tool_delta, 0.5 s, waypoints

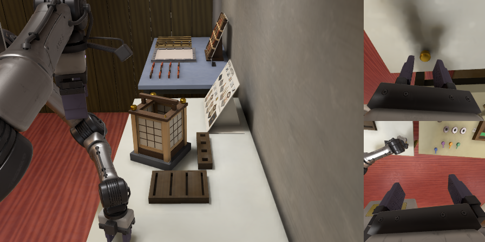R -208 264 612, 0 100 0, 24 0 -97, 94. L -206 798 782, 0 100 0, 96 0 -26, 42. Base. Camera 854, -1 45 89, 100 2 0

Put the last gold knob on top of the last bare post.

R500500500 L500502524500500501500
